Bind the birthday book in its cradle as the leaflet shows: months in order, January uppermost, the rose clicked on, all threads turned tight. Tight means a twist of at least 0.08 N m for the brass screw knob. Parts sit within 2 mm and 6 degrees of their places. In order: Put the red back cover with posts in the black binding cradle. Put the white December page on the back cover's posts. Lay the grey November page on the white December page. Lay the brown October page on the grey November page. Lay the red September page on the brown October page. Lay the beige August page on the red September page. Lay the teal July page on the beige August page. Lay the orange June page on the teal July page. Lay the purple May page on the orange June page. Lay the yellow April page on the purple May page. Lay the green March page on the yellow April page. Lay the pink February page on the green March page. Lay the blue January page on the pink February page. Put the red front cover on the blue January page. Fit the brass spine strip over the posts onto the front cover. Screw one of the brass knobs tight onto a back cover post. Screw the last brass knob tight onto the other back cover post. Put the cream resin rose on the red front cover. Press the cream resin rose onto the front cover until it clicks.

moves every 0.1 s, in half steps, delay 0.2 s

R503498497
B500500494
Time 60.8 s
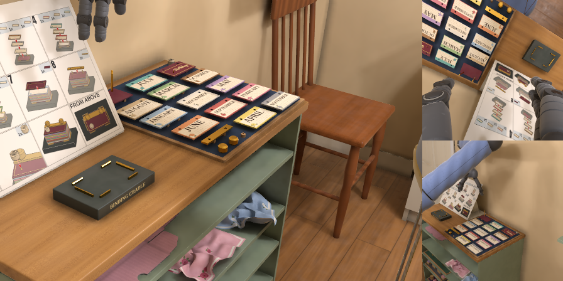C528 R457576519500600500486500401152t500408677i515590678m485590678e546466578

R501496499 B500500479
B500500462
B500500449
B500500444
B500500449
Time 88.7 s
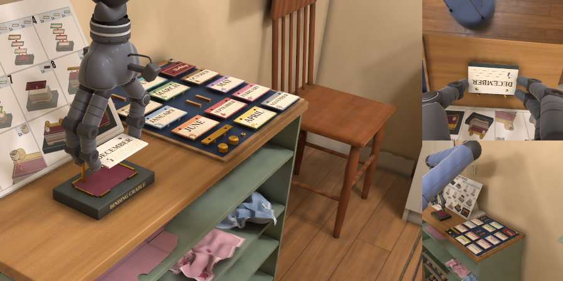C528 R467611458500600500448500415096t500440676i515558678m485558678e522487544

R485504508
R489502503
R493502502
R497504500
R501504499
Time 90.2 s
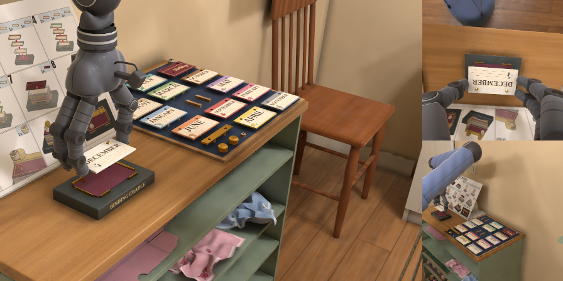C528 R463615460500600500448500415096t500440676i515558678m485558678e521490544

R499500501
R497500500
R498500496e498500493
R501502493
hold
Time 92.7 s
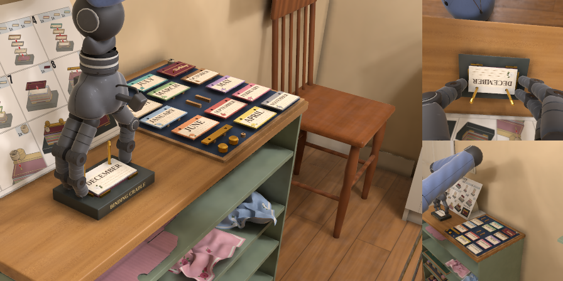C528 R463624460500600500448499415104t500435676i515563678m485560677e519496544

Ri500499500m500507500
Rm500508500
Rm500502500
Rm500498500
Rm500496500
Rm500496500
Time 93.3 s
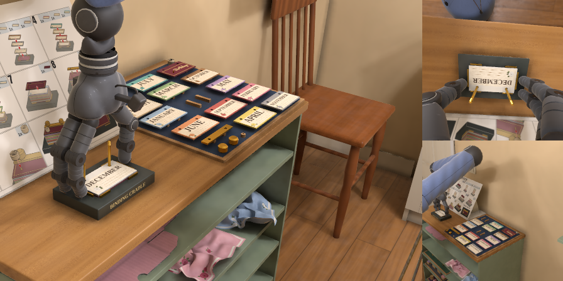C528 R462624460500600500448500415108t500435676i515564677m485567678e518496544

R501498499m500496500
R501488499m500496500
R501470499e505480494
R503440497m500500501e514460496
R509420502e522454506
R527430527e533460535
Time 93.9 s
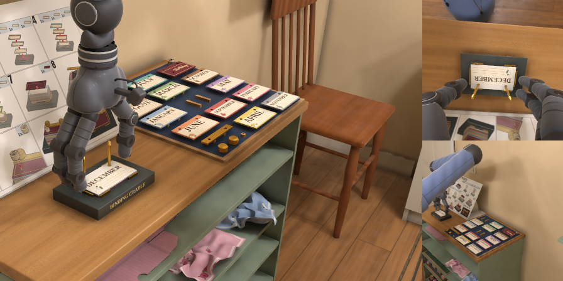C528 R463620460500600500448500415105t500435676i515564678m485562677e519494544

R550454555e541472562
R565478575e548484581
R569494581e550494585
R572502581e550500585
R574504580e554500584
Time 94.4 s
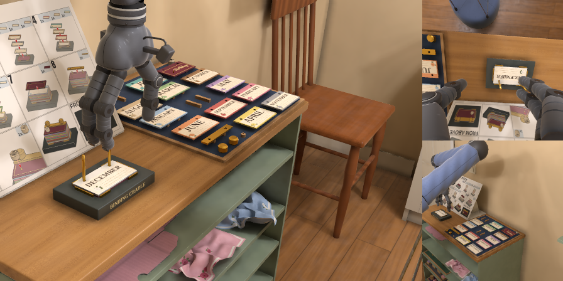C528 R474608473499600500448499415106t500435676i515564678m485563678e529484556

R572504578e558502582
R572504581e562506583
R572504581e565506580
R572506581e568508577
R572510581e571512577
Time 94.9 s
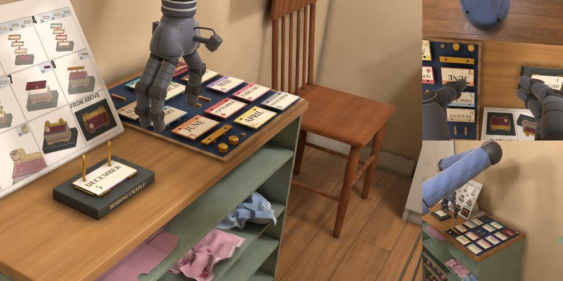C528 R493609495499600500448499415106t500435676i515564678m485563678e546483579

R572510581e576512574
R571510580
R574508580
R574510580
R572512581e593522565
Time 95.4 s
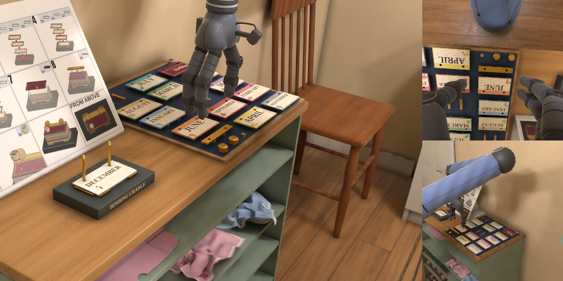C528 R513612517499600499448499415106t500435676i515564678m485563678e566486599

R571510580e597522560
R571508580e602528560
R572510581e609534558
R572512581503502500500e613540554
R572510578e616544548
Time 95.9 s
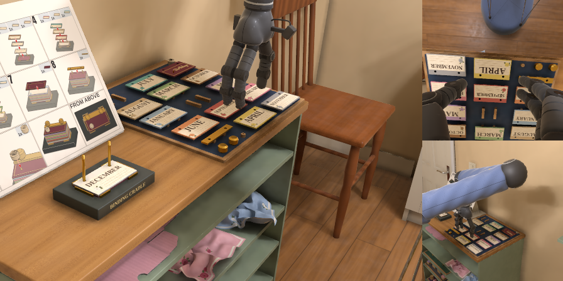C528 R532615539500600499448499415106t500435676i515563678m485563678e593492617

R568508574e614542541
R554506560
R540504542
R524502524
R511498512
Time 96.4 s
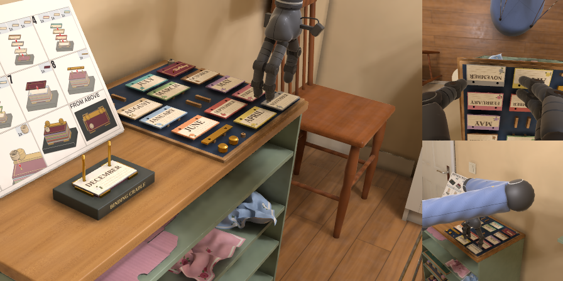C528 R549619558499600499447499415106t500435676i515563678m485563678e623503628

R503498503501500499500
hold
hold
hold
hold
hold
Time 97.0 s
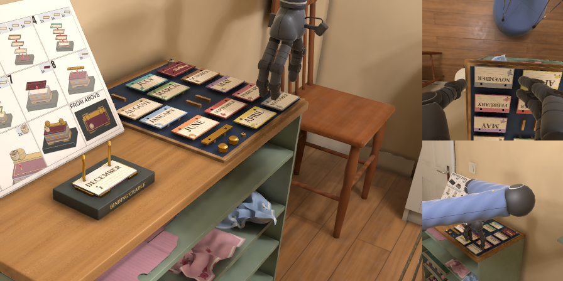C528 R551619561500600500447500415106t500435676i515563678m485563678e629506630

hold
R497504497
R493514499
R493524499
R497528497
R500526497
R501518499
R501514499e501506501
